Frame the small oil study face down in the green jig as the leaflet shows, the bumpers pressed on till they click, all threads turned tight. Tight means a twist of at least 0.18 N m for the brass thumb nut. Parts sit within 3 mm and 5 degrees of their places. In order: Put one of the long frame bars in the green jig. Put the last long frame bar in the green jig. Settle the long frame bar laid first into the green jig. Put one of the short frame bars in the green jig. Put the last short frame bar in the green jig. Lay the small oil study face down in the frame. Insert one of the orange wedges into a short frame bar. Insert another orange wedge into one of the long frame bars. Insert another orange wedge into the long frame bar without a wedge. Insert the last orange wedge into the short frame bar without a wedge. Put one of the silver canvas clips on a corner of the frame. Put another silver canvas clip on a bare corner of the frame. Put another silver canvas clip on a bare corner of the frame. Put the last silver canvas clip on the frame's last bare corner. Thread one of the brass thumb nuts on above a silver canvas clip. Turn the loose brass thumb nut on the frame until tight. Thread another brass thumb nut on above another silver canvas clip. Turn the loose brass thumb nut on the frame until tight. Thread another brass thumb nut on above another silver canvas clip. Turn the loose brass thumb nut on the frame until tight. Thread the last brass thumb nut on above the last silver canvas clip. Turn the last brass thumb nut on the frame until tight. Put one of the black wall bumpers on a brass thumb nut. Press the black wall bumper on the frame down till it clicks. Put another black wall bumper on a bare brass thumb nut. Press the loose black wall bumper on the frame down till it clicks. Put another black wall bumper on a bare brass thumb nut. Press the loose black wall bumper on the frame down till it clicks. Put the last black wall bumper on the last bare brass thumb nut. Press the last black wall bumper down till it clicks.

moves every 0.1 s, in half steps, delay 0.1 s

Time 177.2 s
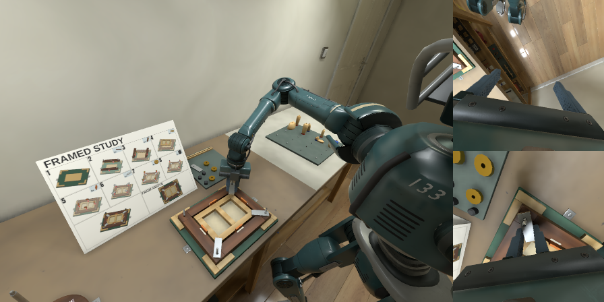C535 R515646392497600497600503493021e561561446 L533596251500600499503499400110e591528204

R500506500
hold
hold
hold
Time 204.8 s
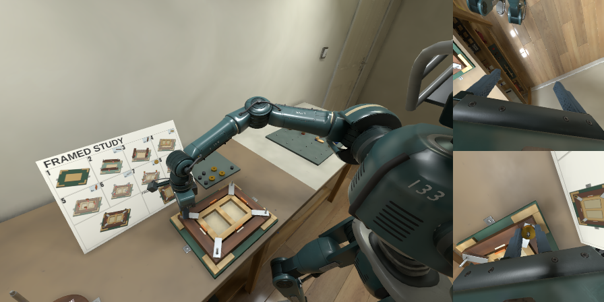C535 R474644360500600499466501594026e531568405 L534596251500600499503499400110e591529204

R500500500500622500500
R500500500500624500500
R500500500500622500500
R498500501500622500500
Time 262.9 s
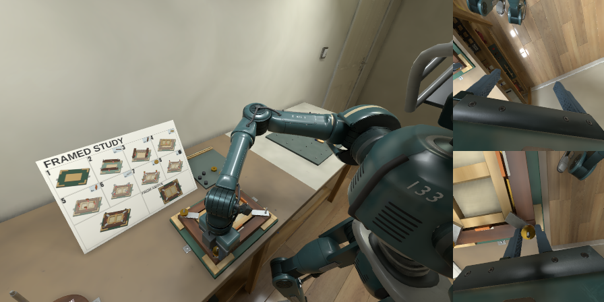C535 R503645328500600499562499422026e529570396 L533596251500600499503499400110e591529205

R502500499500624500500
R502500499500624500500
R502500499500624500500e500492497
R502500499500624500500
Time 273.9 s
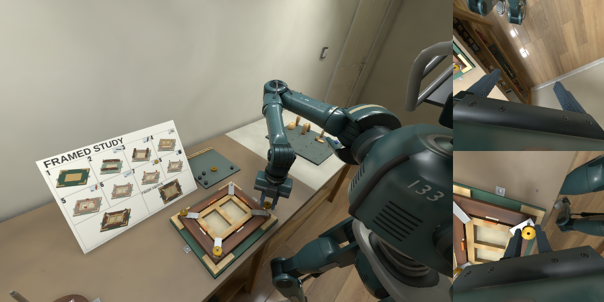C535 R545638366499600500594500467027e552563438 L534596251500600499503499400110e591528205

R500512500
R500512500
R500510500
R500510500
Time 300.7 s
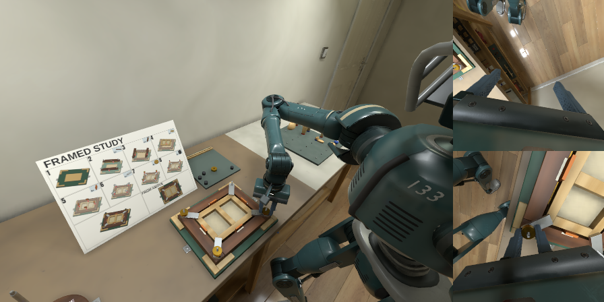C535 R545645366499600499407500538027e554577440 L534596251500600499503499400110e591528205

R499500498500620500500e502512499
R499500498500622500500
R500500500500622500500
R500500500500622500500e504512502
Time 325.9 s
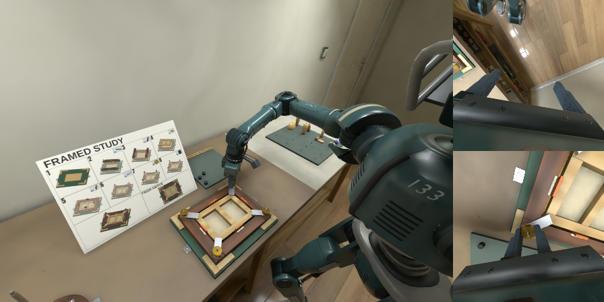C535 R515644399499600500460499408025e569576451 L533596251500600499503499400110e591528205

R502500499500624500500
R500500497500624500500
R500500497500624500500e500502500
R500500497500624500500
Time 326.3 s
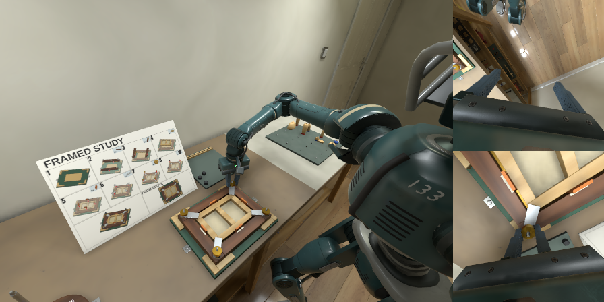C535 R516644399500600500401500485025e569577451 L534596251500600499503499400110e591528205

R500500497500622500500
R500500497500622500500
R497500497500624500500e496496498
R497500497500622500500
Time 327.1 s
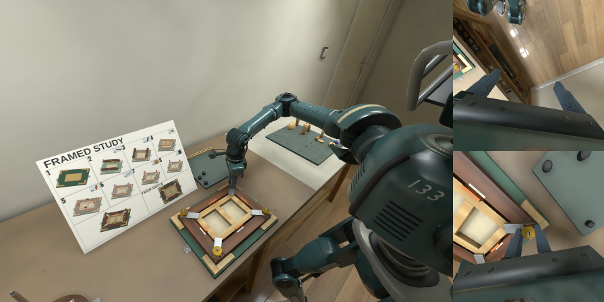C535 R516644399500600499494501600025e569578451 L534596251500600499503499400110e591528205

R497500500500624500500
R497500500500626500500e495498497
R497500500500624500500
R500500500500624500500
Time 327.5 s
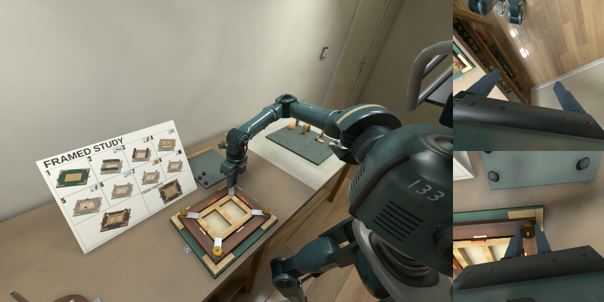C535 R516644399499600499573501568025e569579451 L534596251500600499503499400110e591528205

R500500500502622499500
R500500500502622499500
R500500500500616500500
R500500500500576500500
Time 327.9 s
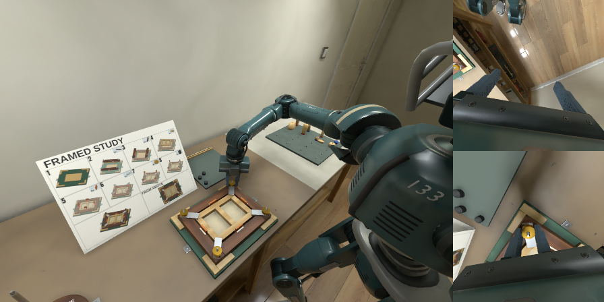C535 R515644399499600499597501476025e570580451 L534596251500600499503499400110e591528205

R501500502500530500500
hold
hold
R500500500500450500510e497490500
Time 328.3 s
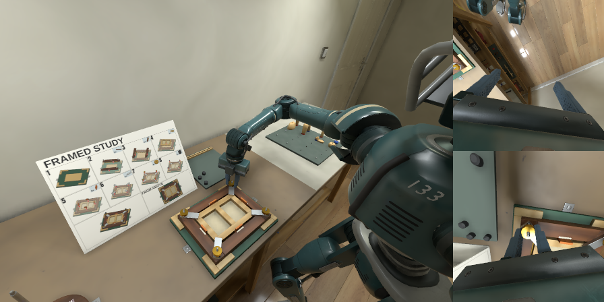C535 R515644399499600499589500455025e570580451 L533596251500600499503499400110e591528205

R500500500500400500509
R500500500500376500500
R500500500500378500500
R500500500500378500500
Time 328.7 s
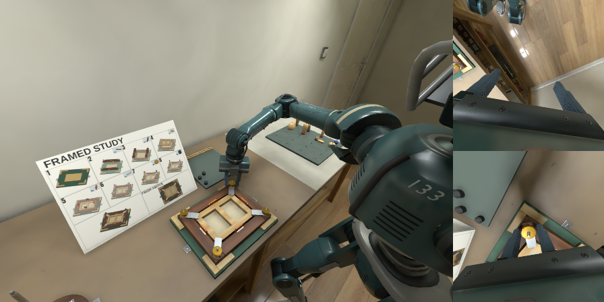C535 R515644399499600499598501520034e569579451 L534596251500600499503499400110e591528205

R500500500500376500500
R500500500500376500500
R500500500500376500500e497492500
R500500500500376500500
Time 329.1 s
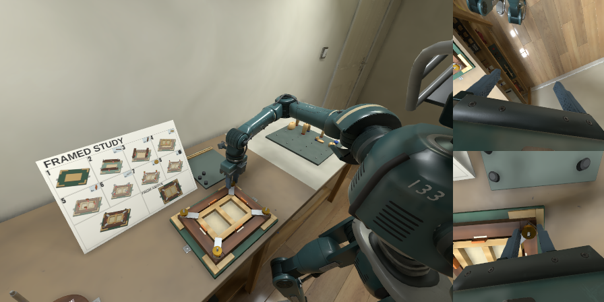C535 R515644399500600499547501588034e569578451 L534596251500600499503499400110e591528205

R500500500500376500500
R503500500500376500500
R500500500500378500500
R500500500500376500500
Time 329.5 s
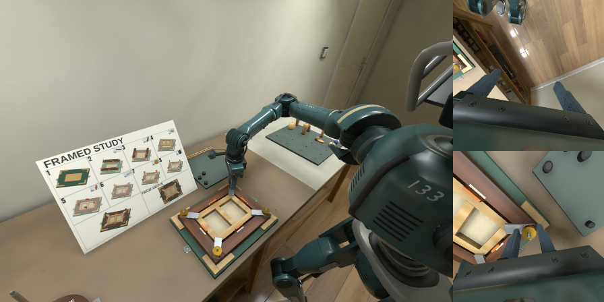C535 R516644399500600499472500596034e569578451 L534596251500600499503499400110e591528205

R500500500500378500500e496490498
R500500500500376500500
R498500501500378500500
R500502500499376498500
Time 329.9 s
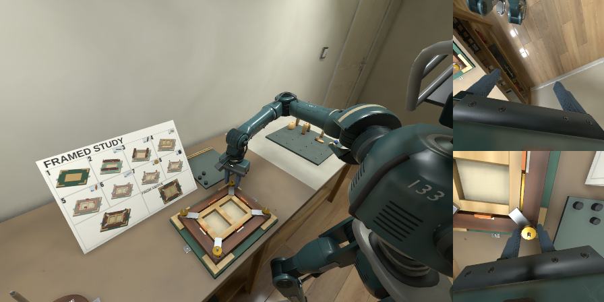C535 R516644399499600500408500539034e569577451 L534596251500600499503499400110e591528205

R500500500499376498500
R500500500500376500500
R500500500500376500500
R500500500500376500500e501494502
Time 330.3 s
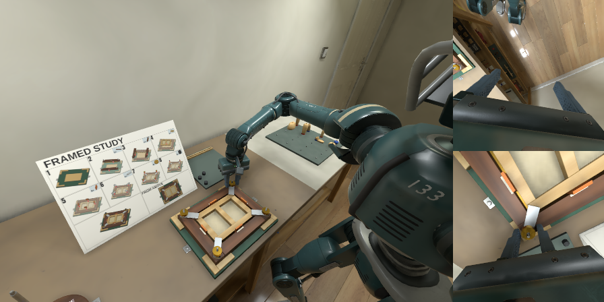C535 R515644399500600500412500453034e569577451 L534596251500600499503499400110e591528205

R500500500500376500500
R500500500500376500500
R500500500500376500500
R500500500500378500500
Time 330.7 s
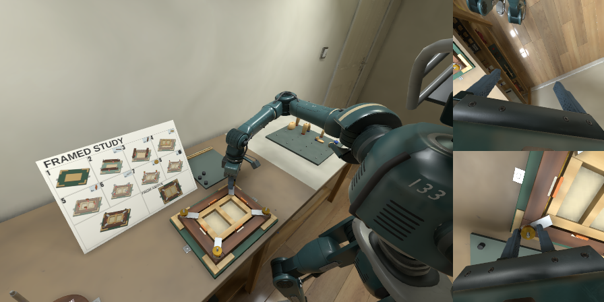C535 R516645399499600500492500400034e569576451 L534596251500600499503499400110e591528205

R500500500500384500500e497492500
R500500500500424500500
R500498500
hold
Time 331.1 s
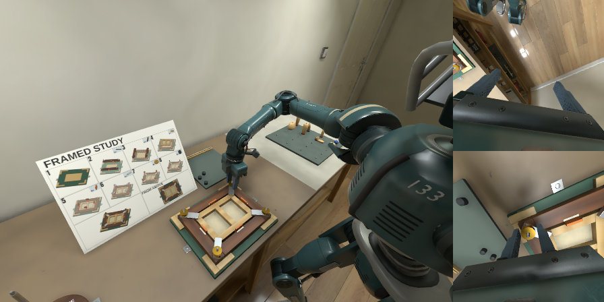C535 R515644399499600499555500416034e569575451 L534596251500600499503499400110e591528205

hold
hold
hold
R500500500500548500481
R500500500500598500500
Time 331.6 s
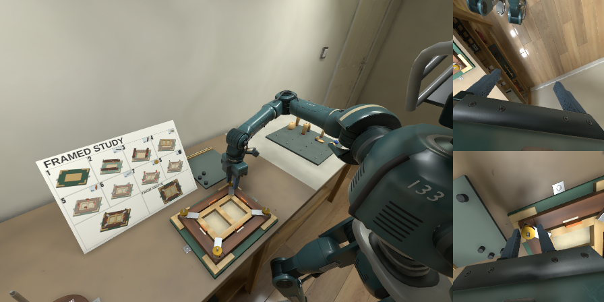C535 R516644399499600500545500411031e569575451 L534596251500600499503499400110e591528205

R500500500500622500500
R500500500500624500500
R500500500500622500500e500500500
R500500500500624500500
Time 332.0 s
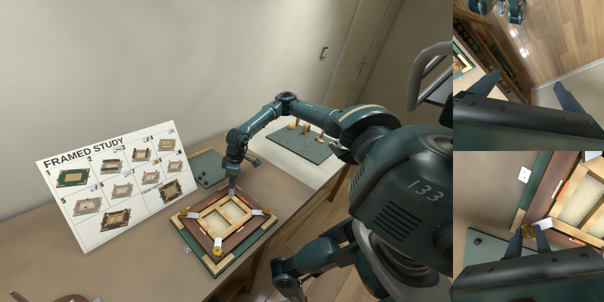C535 R516644399499600500470500405025e569576451 L534596251500600499503499400110e591528205

R500500500500624500500
R500500500500624500500
R499500498500624500500e501500502
R499500498500624500500
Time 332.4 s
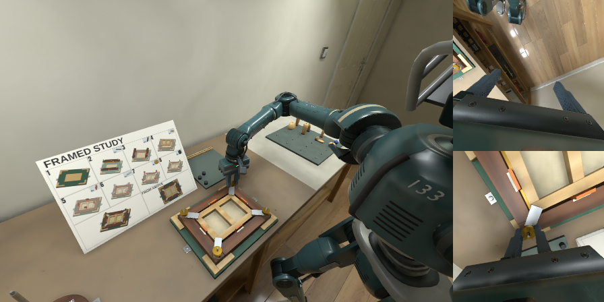C535 R516644399500600500404500473025e569577451 L534596251500600499503499400110e591528205

R499500498500624500500
R499500498500622500500
R499500498500622500500
R499500498500624500500e501498502
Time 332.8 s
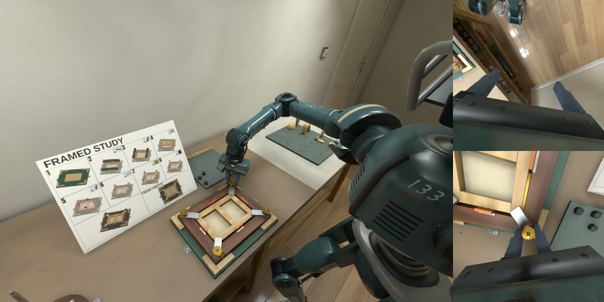C535 R516644399500600499418500558025e569578451 L534596251500600499503499400110e591528205

R499500498500624500500
R499500498500624500500
R499500498500624500500
R499500498500624500500
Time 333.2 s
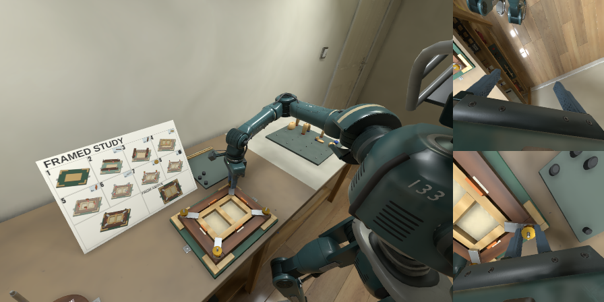C535 R516644399500600499483501598025e569578451 L534596251500600499503499400110e591528205

R499500498500622500500e500502500
R499500498502624499500
R499500498502624499500
R499500498500622500500
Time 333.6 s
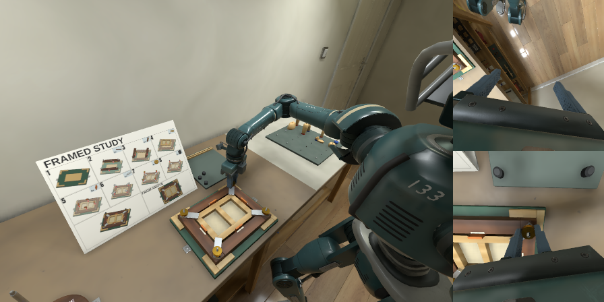C535 R516644399500600499565501576025e569579451 L534596251500600499503499400110e591528205

R500500500500622500500e500498500
R500500500500624500500
R500500500500624500500
R500500500500616500500
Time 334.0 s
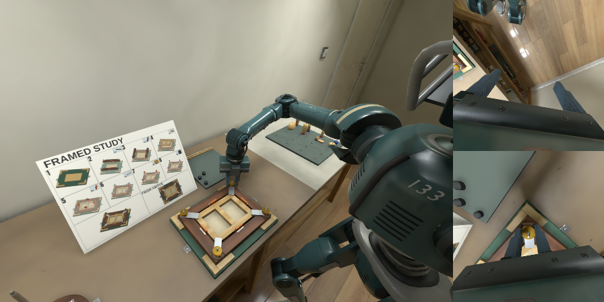C535 R516645399499600499599501487025e570579451 L534596251500600499503499400110e591528205

R500500500500574500500
hold
hold
hold
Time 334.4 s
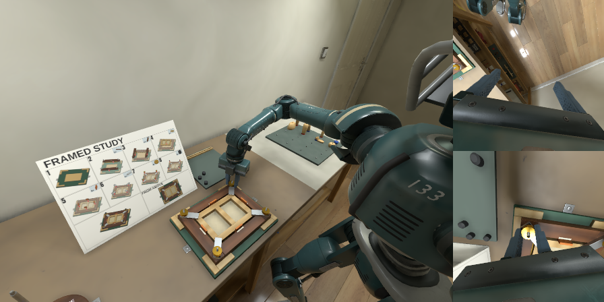C535 R516645399499600499590500456025e570580451 L534596251500600499503499400110e591528205

R500500500500452500510
R500500500500404500509
R500500500500380500500e496494498
R500500500500380500500
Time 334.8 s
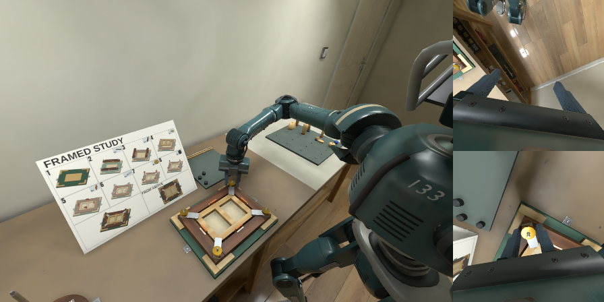C535 R516645399499600499600501498034e570580451 L534596251500600499503499400110e591528205

R502500499500378500500
R500500500500378500500
R500500500500378500500e497492500
R500500500500380500500
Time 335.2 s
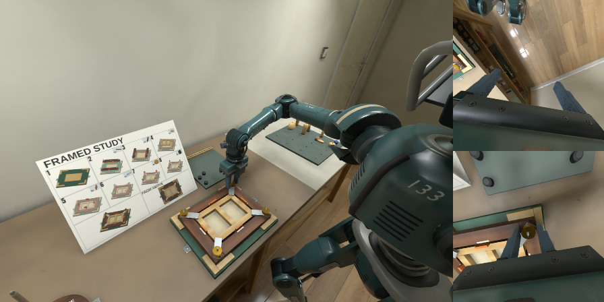C535 R516645399500600499566501575034e570579451 L534596251500600499503499400110e591528205

R500500500500380500500
R500500500500378500500
R500500500500378500500
R500500500500378500500
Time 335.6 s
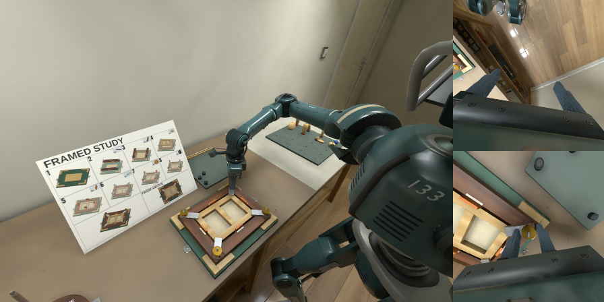C535 R516645399500600500474500597034e569578451 L534596251500600499503499400110e591528205

R500500500500380500500e497490500
R500500500500378500500
R500500500500380500500
R500502500500378500500
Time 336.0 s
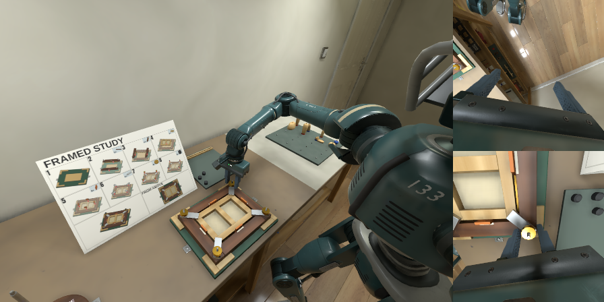C535 R516645399500600500410500543034e569577451 L534596251500600499503499400110e591528205

R500500500499378498500
R500500500499378498500
R500500500500380500500
R500500500500380500500e501494502
